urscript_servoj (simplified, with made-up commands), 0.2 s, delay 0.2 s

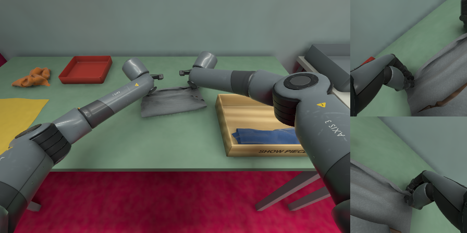R joints 82 28 -97 53 70 -40 55, 785 -89 15, 0 0 -100, 100 7 0, 0, tips 18 42 121, 24 58 124, 6 57 123, -13 55 121. L joints 54 31 -52 71 30 -64 57, 743 137 18, 2 -2 -100, -99 -12 -2, 0, tips 16 -37 125, 24 -52 125, 6 -52 125, -13 -48 121. Torso joints 583. Base. Head 0 49. Camera 126 0 535, 66 0 -75, 0 -100 0
right: servoj([1.4269, 0.4904, -1.7007, 0.9297, 1.2183, -0.6928, 0.9600])
right: rq_move(255)
right: set_thumb([0.018, 0.042, 0.121])
right: set_index([0.024, 0.058, 0.124])
right: set_middle([0.006, 0.057, 0.123])
right: set_ring([-0.013, 0.055, 0.121])
left: servoj([0.9417, 0.5487, -0.9128, 1.2381, 0.5318, -1.1220, 0.9875])
left: rq_move(255)
left: set_thumb([0.016, -0.037, 0.125])
left: set_index([0.024, -0.052, 0.125])
left: set_middle([0.006, -0.052, 0.125])
left: set_ring([-0.013, -0.048, 0.121])
set_torso([0.583])
set_base([0.000, 0.000, 0.0000])
set_head([0.0018, 0.8493])

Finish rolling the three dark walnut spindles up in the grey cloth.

right: servoj([1.4192, 0.4764, -1.6990, 0.9046, 1.2352, -0.6909, 0.9383])
right: rq_move(254)
right: set_thumb([0.018, 0.044, 0.120])
right: set_index([0.025, 0.056, 0.123])
left: servoj([0.9311, 0.5502, -0.9149, 1.2487, 0.5271, -1.1258, 0.9926])
left: set_thumb([0.018, -0.053, 0.120])
left: set_index([0.023, -0.043, 0.122])
left: set_middle([0.006, -0.049, 0.123])
left: set_ring([-0.013, -0.047, 0.121])
set_base([0.000, 0.000, 0.0001])
set_head([0.0029, 0.8482])
